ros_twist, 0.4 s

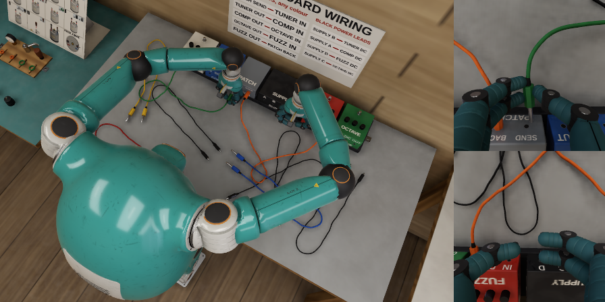R 529 -256 933, 0 0 -100, -8 100 0, 19, tips 0 -19 129, 12 18 130, -12 18 131. L 534 -2 886, 0 1 -100, 5 100 1, 7, tips 0 12 145, 12 -11 146, -12 -12 147. Base. Camera -142 -321 2087, 37 17 -91, 49 -87 4

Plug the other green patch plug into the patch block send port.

right_twist: {linear: {x: 0.000, y: 0.000, z: 0.000}, angular: {x: 0.00, y: 0.00, z: 0.00}}
right_gripper: {position: 0.020}
right_thumb: {thumb_x: 0.000, thumb_y: 0.000, thumb_z: 0.000}
right_index: {index_x: 0.000, index_y: 0.000, index_z: 0.000}
right_middle: {middle_x: 0.000, middle_y: 0.000, middle_z: 0.000}
left_twist: {linear: {x: 0.035, y: -0.007, z: -0.016}, angular: {x: 0.00, y: 0.00, z: -0.16}}
left_gripper: {position: 0.000}
left_thumb: {thumb_x: 0.000, thumb_y: 0.000, thumb_z: 0.000}
left_index: {index_x: 0.000, index_y: 0.000, index_z: 0.000}
left_middle: {middle_x: 0.000, middle_y: 0.000, middle_z: 0.000}
cmd_vel: {linear: {x: 0.000, y: 0.000}, angular: {z: 0.000}}
